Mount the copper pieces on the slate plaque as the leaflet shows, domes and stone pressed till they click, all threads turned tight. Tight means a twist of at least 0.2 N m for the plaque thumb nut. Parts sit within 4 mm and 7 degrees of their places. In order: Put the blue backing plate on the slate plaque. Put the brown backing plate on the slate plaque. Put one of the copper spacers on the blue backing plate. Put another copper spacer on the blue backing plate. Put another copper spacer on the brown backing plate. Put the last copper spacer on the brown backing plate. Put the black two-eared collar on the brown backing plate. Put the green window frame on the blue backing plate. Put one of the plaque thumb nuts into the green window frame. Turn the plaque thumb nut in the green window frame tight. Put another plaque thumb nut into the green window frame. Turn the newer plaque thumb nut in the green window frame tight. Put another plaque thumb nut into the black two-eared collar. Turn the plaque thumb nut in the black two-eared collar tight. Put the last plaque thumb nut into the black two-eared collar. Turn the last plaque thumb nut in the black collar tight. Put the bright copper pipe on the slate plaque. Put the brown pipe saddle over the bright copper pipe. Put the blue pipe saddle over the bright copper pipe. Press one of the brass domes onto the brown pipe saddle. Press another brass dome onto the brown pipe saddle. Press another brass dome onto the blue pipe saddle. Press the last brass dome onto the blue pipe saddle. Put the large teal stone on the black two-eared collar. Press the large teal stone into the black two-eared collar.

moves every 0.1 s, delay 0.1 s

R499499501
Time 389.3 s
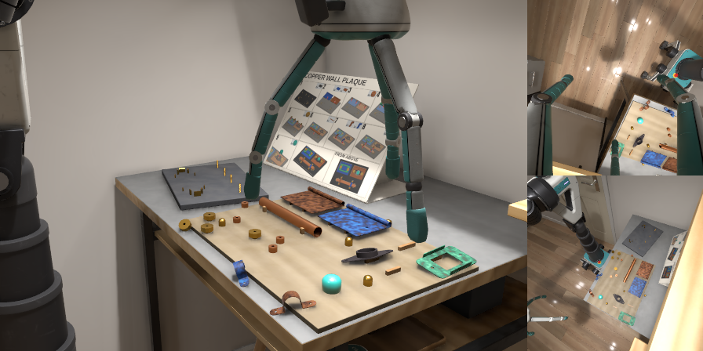C516 R523537364500600500461500592175t500404700i583548700m417548700e444472318

hold
Re499496500
R498499501e498492499
Re498487499
R498499501e498483499
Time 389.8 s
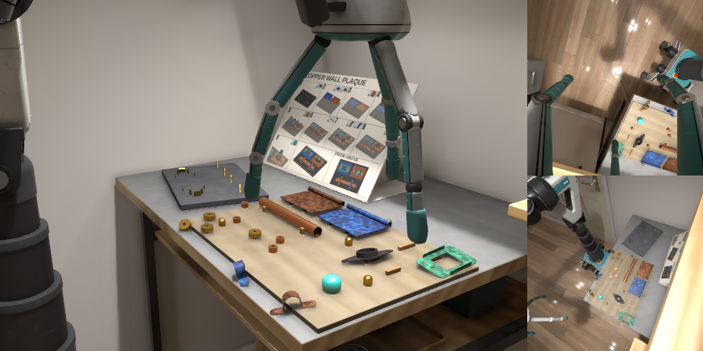C516 R523537364500600500461500592175t500404700i583548700m417548700e444470318

Re498481499
Re498478499
Re499476500
Re500478500
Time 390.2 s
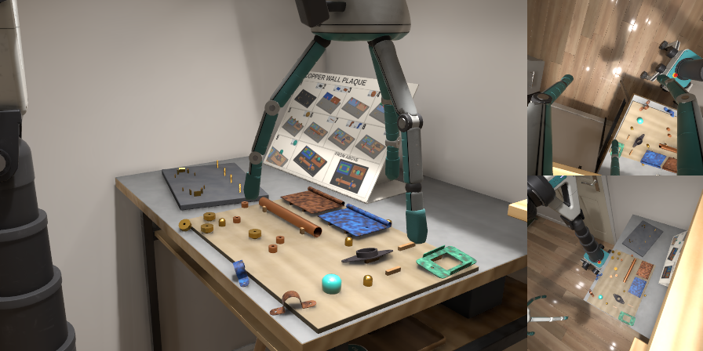C516 R523537364500600500461500592175t500404700i583548700m417548700e444463318

Re500478500
R499498501e500478500
Re501479500
Re501478500
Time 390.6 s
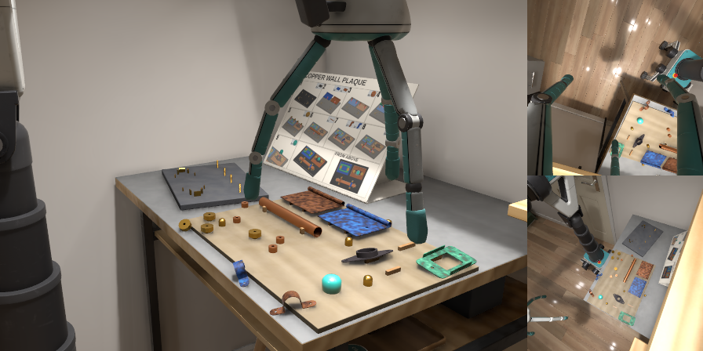C516 R523537364500600500461500592175t500404700i583548700m417548700e444456318

Re501477500
R498498501e501480500
R498498501e501486500
Re500491500
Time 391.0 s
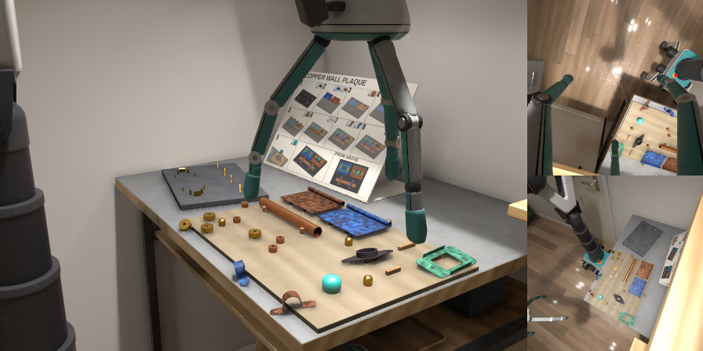C516 R523537364500600500461500592175t500404700i583548700m417548700e445449318

hold
hold
hold
hold
B500500502
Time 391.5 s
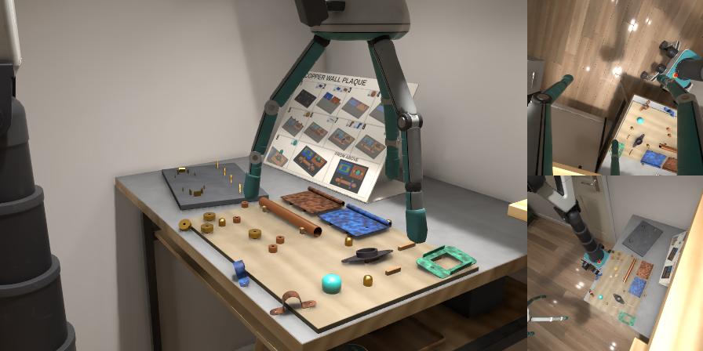C516 R523537364500600500461500592175t500404700i583548700m417548700e445448318

B499502512
B497504528
B495507543
B494508555
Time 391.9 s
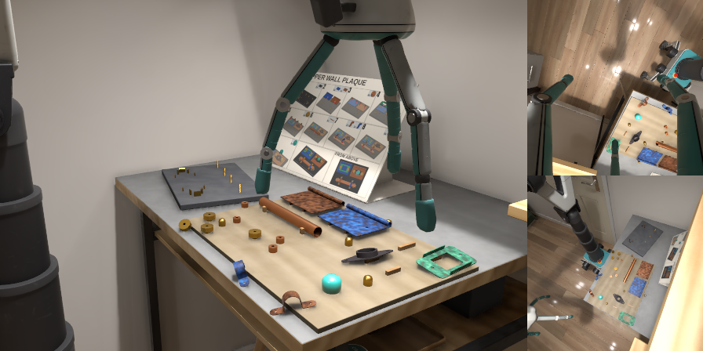C516 R528537376500600500454500589175t500404700i583548700m417548700e454448324

B494509563
B493510568
B493510568
B494509563
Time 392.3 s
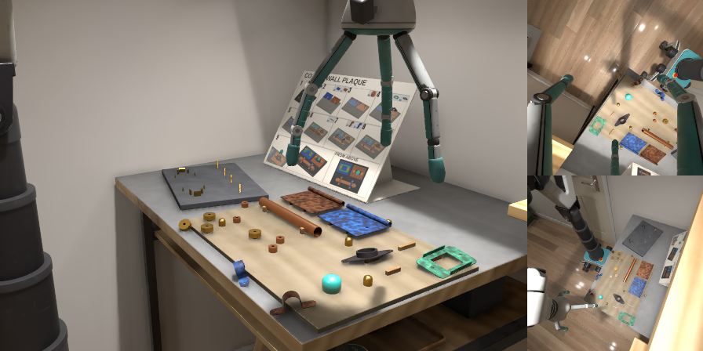C516 R536537408500600500437500577175t500404700i583548700m417548700e474448342

B495508555
B495506544
B497504529
B499502513
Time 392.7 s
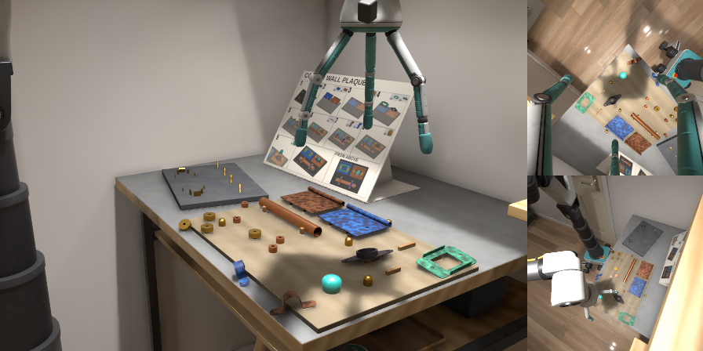C516 R538537429500600500427500569175t500404700i583548700m417548700e484448354

hold
hold
hold
hold
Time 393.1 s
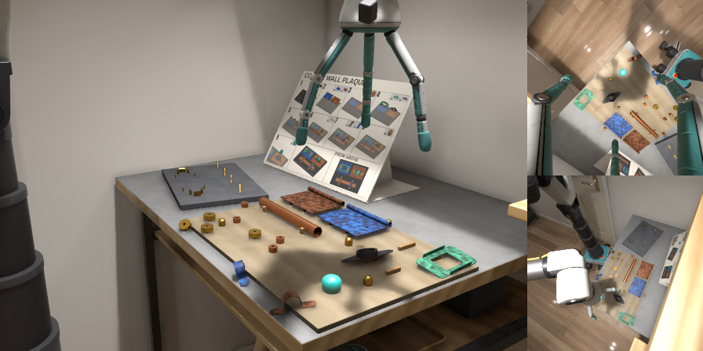C516 R538537431500600500426500568175t500404700i583548700m417548700e486448357

hold
R500504509500501500500
R502510518500504500500t500503500i498499500m502499500
R505520532500515499500t500508500i493496500m507496500
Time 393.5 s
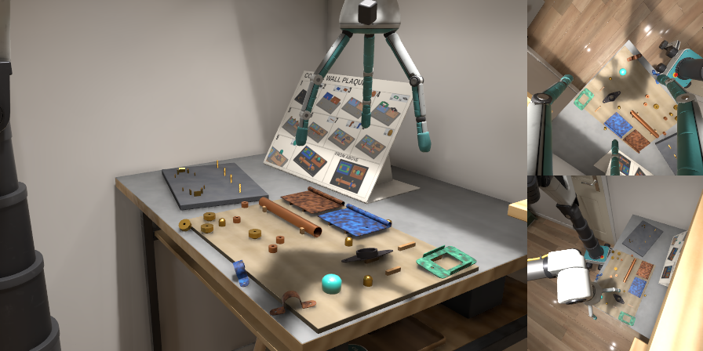C516 R538538433500600500428500569175t500404700i583548700m417548700e487450358

R507526543500528499500t500512500i490494500m510494500
R508533553501542499500t500511500i490494500m510494500
R510536558502551498500t500511500i490495500m509495500
R510538560502556498500t500511500i490495500m510495500
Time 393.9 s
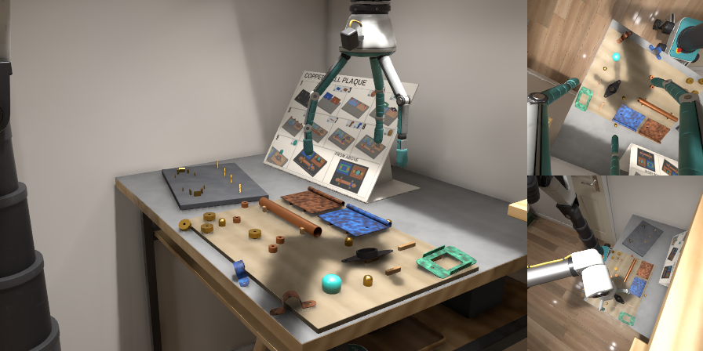C516 R541547447500600500455500589152t500418700i572541700m429541700e495457366

R510538561502558498500t500508501i489494502m511494502
R510539561503559498500t500500499i500500499m500500499
R510540561503560498500t500501499i500499499m500499499e520538551
R509541560504560498500t500513500i486491500m514492500
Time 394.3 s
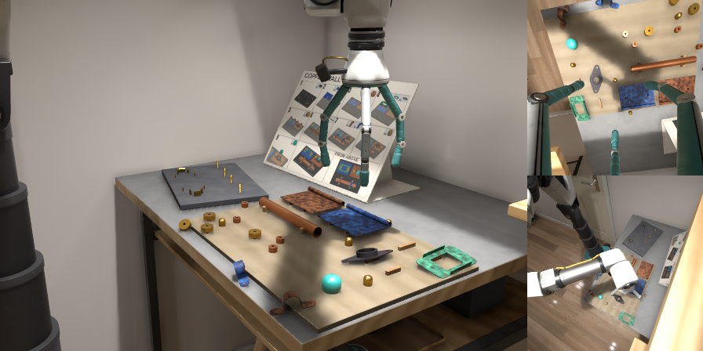C516 R545561468502600501521498598135t500425700i563537700m437537700e504471382

R509542558504558499500t500502500i499499500m501499500
R507544549504549499500
R506543538503538499500
R503536523502524499500
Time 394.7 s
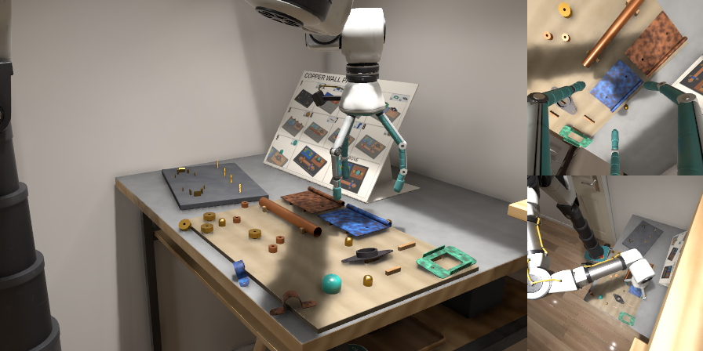C516 R549576486504600503575495566130t500428699i562535700m438535700e509484400

R500528511
R499516503
hold
hold
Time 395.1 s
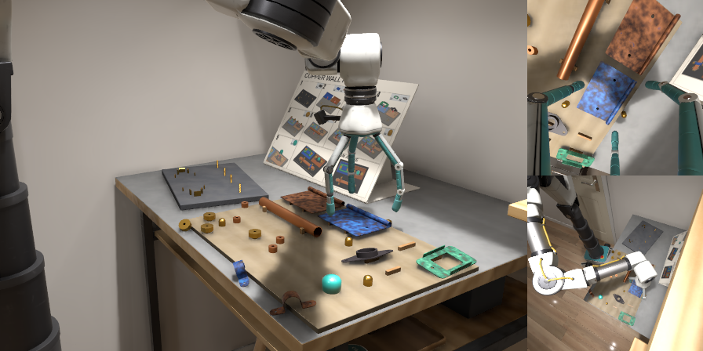C516 R549585491505600503584494554133t500427699i563536700m437536700e508491407

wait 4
R498498500
R498497500
hold
R498497500
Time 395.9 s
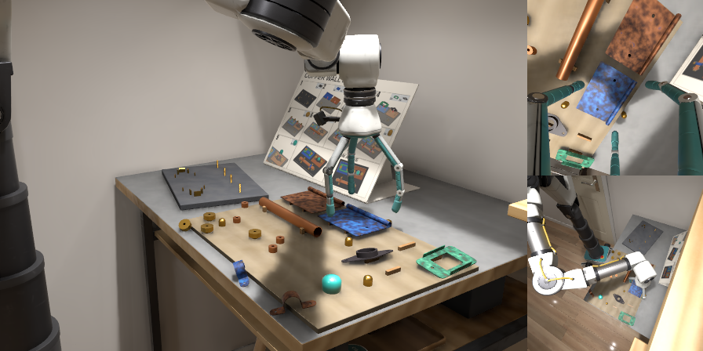C516 R549585491505600503584494554133t500427699i563536700m437536700e508490407

hold
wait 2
R499505497500501499500
R500511495
R500516495
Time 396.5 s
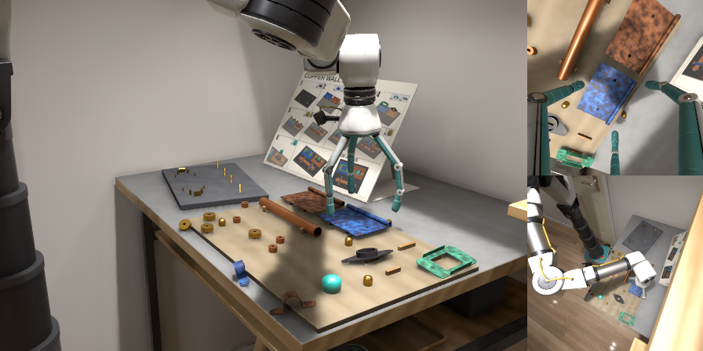C516 R549585491506600503584493554133t500427699i563536700m437536700e508491407

R499516497
R498513499
R498509499t500504500i498499500m502499500
R499505500t500509500i493496500m507496500
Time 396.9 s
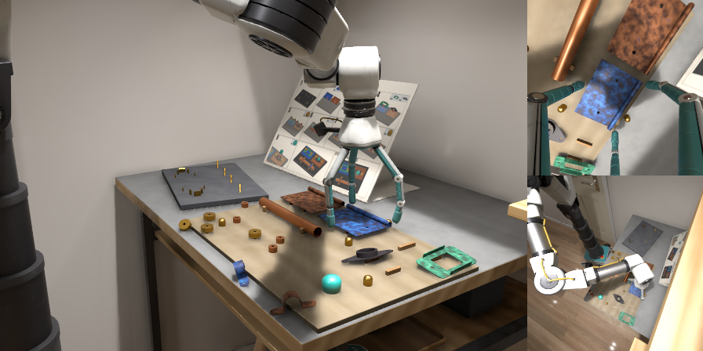C516 R550591489506600503584493553133t500427699i563536700m437536700e507493407

Rt500513500i490495500m510495500
Rt500513500i490494500m510494500
R499499500t500502500i499499500m501499500
Rt500507501i494495501m506495501
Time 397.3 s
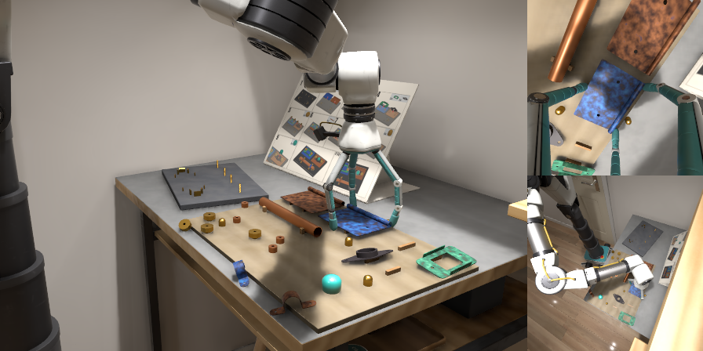C516 R550593489506600503584493553117t500435699i555534699m445534699e507493407

Rt500513501i487490501m513491501
Rt500516500i482488500m518488500
Rt500516500
Rt500518500i487488499m513488499
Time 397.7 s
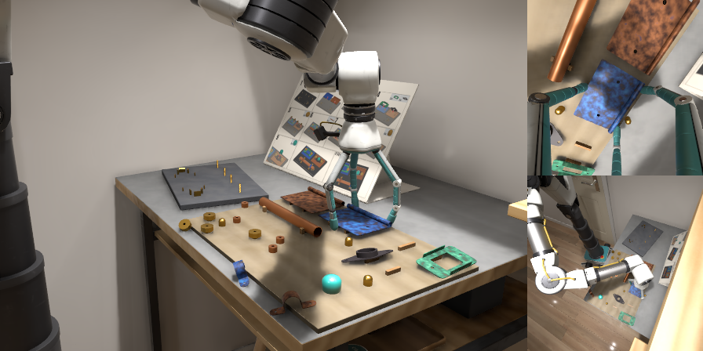C516 R550593489506600503584493553105t500436699i546532700m454532700e507493407

hold
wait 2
R498493500
R498486501500501500500
R495477505
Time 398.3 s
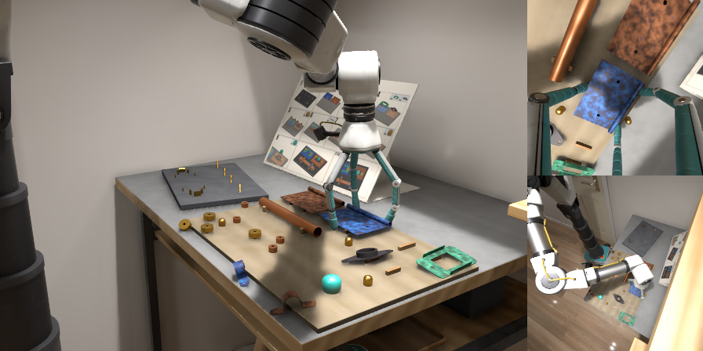C516 R549592489506600503584493553103t500436699i544532700m455532700e507493407

R490471511500502500500
R479471524500502501500e504494509
R469475536500503501500e505499521
R461482546499503501500
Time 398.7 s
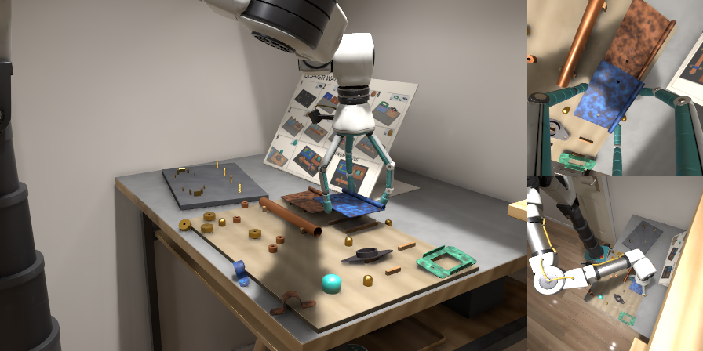C516 R546584494505600503586494551103t500436699i544532700m455532700e508491407

R457489551499504501500
R455494553499504501500
R454497553500504501500
R454498554500503501500
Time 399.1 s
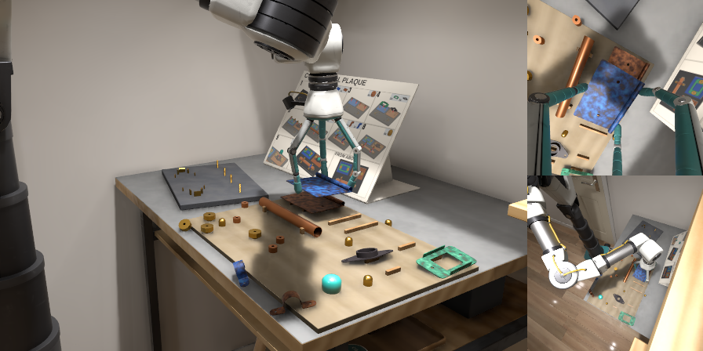C516 R529581513504600502588495547103t500436699i544532700m455532700e508496422

R454498554500503501500e494512546
R455498554500504501500e493510548
R455497553500504501500
R454498552500504501500
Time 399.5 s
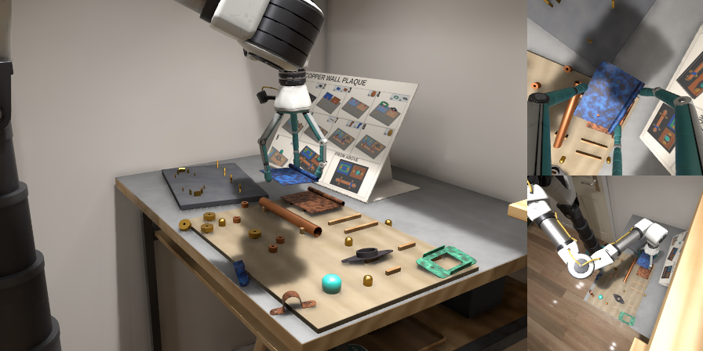C516 R516581529503600502590496543103t500436699i544532700m455532700e506499435

R454497553500503501500
R455498554500504501500
R455498554500504501500
R454498554500504501500e477503554
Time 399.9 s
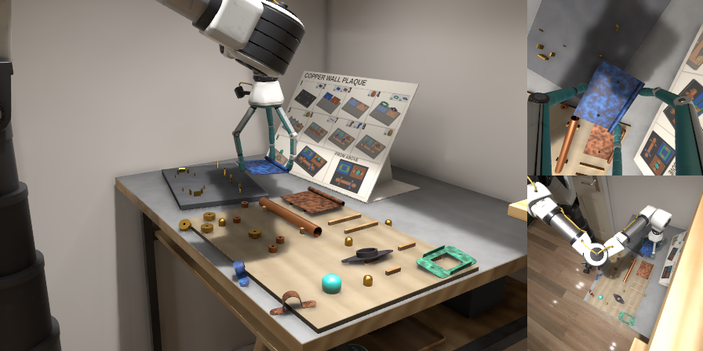C516 R499581550501600501592498539103t500436699i544532700m455532700e499504457

R454498553500503500500
R455499553500503500500
R456501550500503500500
R461503545500503501500
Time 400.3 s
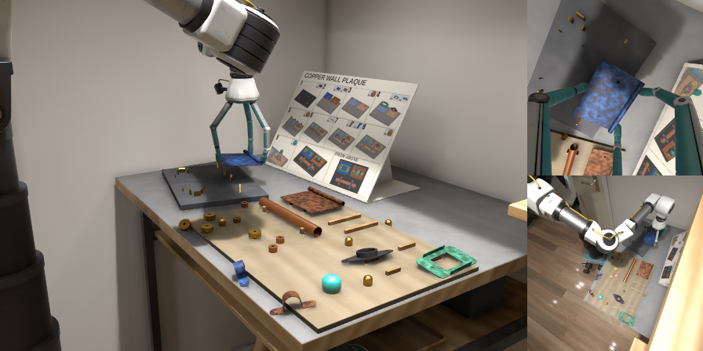C516 R484581567501600500594499535103t500436699i544532700m456532700e489504475

R467505538
R478509526
R487511514
R494509505
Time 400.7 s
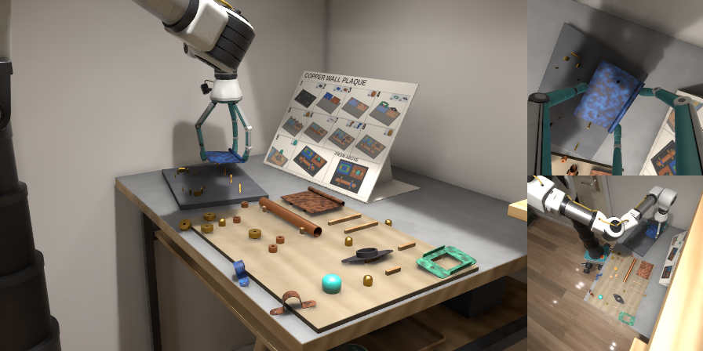C516 R475584578500600500594500533103t500436699i544532700m456532700e480505486

hold
hold
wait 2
R499499500500501499500
R499500500
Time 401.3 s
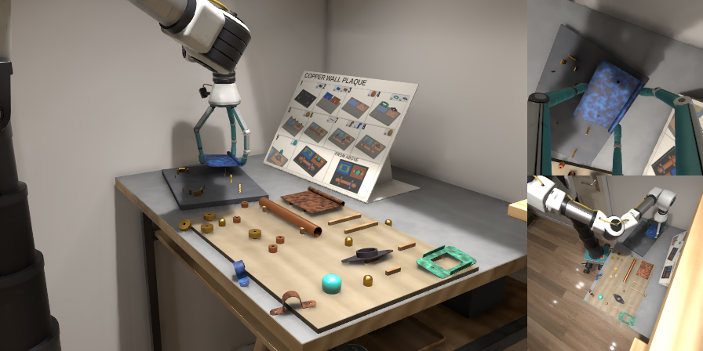C516 R475586578500600500594500534103t500436699i544532700m456532700e479505486

R499502500
R499503500499501500500
R499504500
R499504500
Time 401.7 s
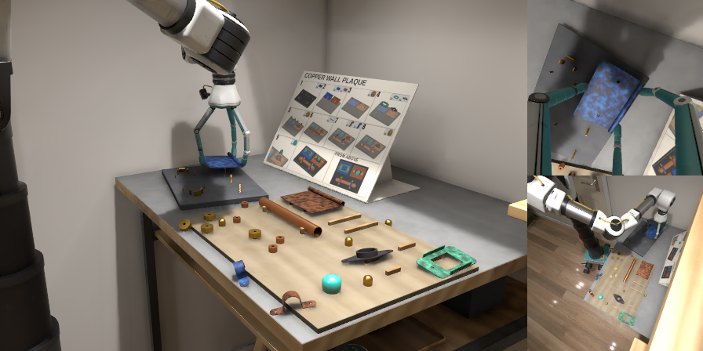C516 R475587578500600500595500532103t500436699i544532700m456532700e478506487

R499504499e500499501
R498504499e500499501
R499504500
R498504500
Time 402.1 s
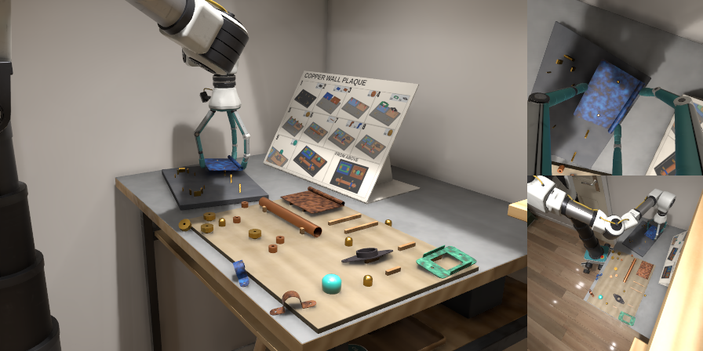C516 R475589578500600499595500532103t500436699i544532700m456532700e478506487

R498504500
R498505500
R499504500t500516500i493490500m507490500
Rt500506501i503496501m497496501
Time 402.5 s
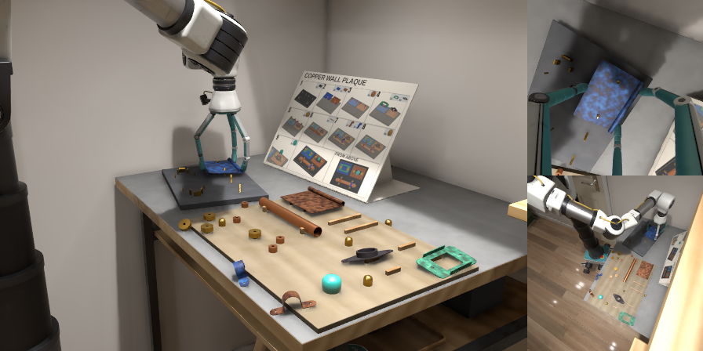C516 R475591578500600499595500532103t500436699i544532700m456532700e477506487

Rt500495500i514502500m486502500
Rt500492500i518504499m482504499
Rt500492500i519505499m482504499
Ri510503499
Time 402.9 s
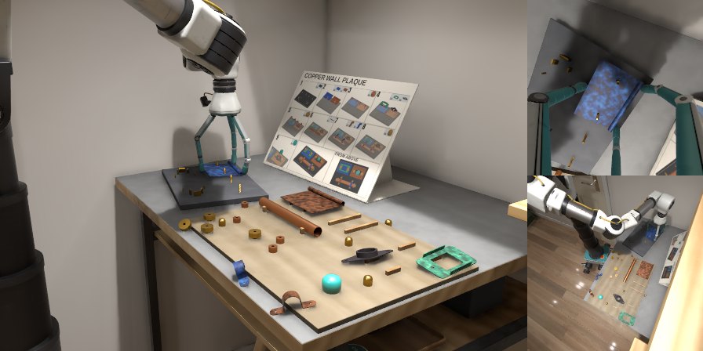C516 R475591578500600499595500532126t500430699i559535700m441535700e477506487

Rt500499500i502501500m498501500
hold
hold
Rm501500500
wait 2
R500488498
R503477494500499500500
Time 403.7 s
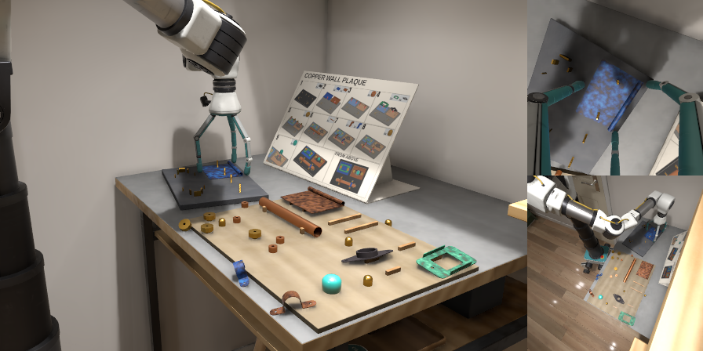C516 R475591578500600499595500532134t500427699i564537699m436537700e477506487

R516470481501498499500
R530472466501496499500
R543480452501495499500e541494451
R550488444500494499500e541493444
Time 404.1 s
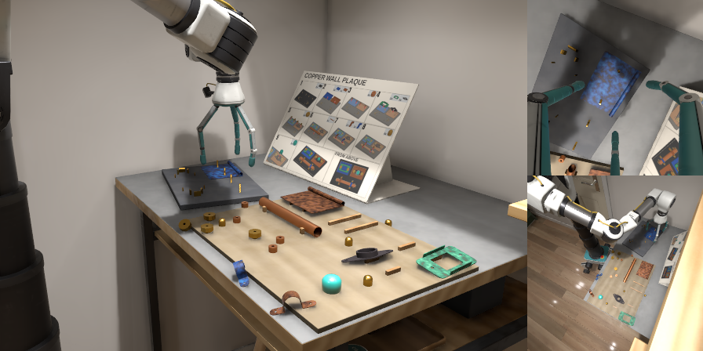C516 R481583571501600501594499535134t500427699i564537699m436537700e488505476

R553494440500493498500e537493440
R553497439500493498500e532494439
R553498439500493498500e528492439
R553498440500493499500
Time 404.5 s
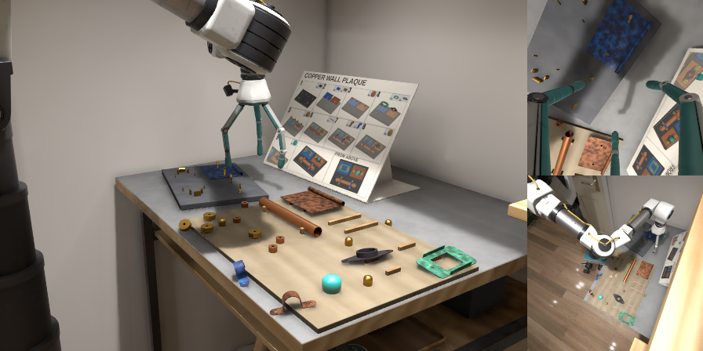C516 R500581551503600502591496542134t500427699i564537699m436537700e500502456

R553499440500493499500
R553500440501493499500
R550502443501494498500
R545505449500495498500e509488455
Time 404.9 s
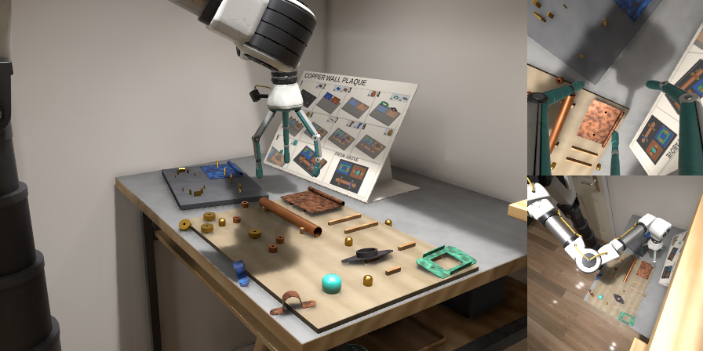C516 R517581534504600503587495549134t500427699i564537699m436537700e505500440

R532509463
R520512477
R508510489500499500500
hold
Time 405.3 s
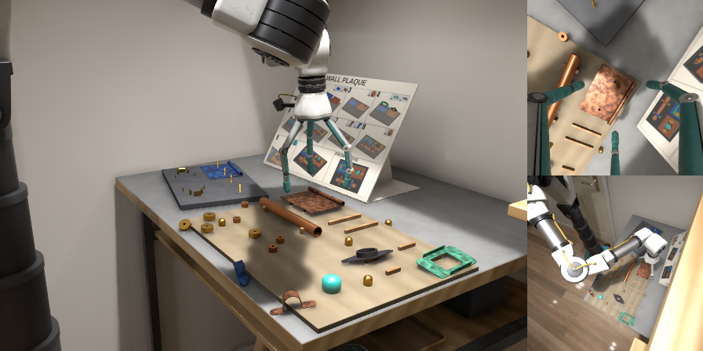C516 R530584520506600503585493553134t500427699i564537699m436537700e508497428

hold
R499499500
hold
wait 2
R499504500
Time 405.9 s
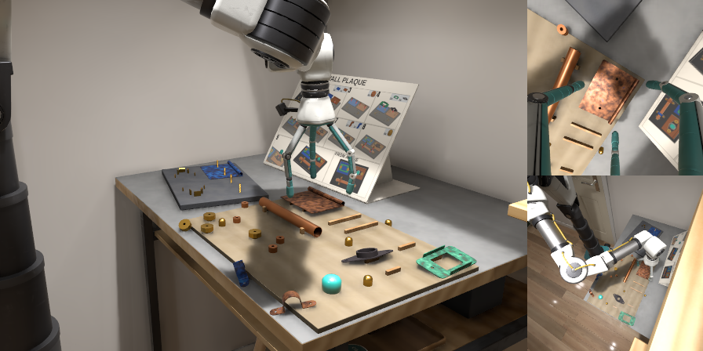C516 R531586519505600504585493553134t500427699i564537699m436537700e507497427

R499510500
R499515500
R499515501
R499512500
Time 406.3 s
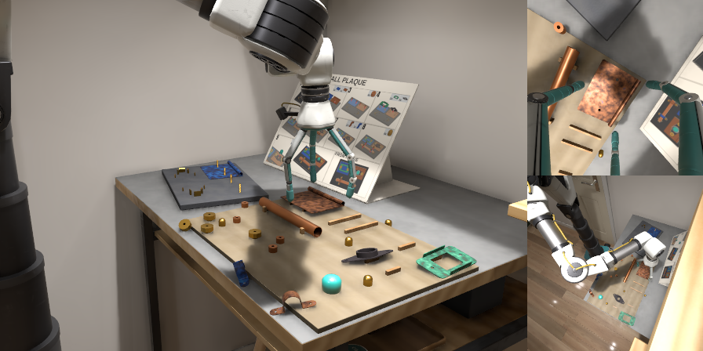C516 R531589519505600504585494553134t500427699i564537699m436537700e507499428

R499509500499500499500t500503500i498499500m502499500
R499505500t500509500i493496500m507496500
R498503500t500512500i490494500m510494500
Rt500512500i489494500m510494500
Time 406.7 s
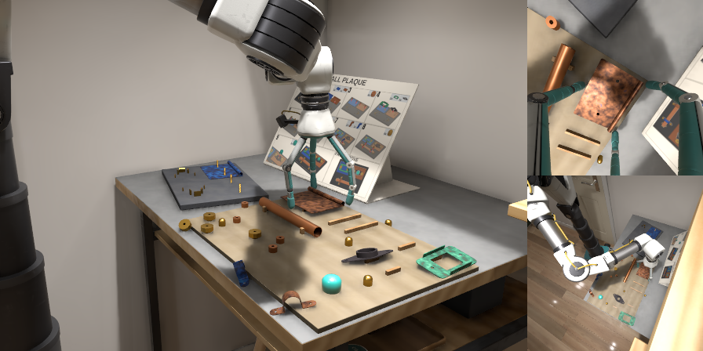C516 R531593519506600503585494553124t500433699i560534699m441534700e506501429

Rt500501500i499499500m501499500
Rt500506501i494495501m506495501
R499499500t500512501i487491501m513491501
Rt500516500i482488500m518488500
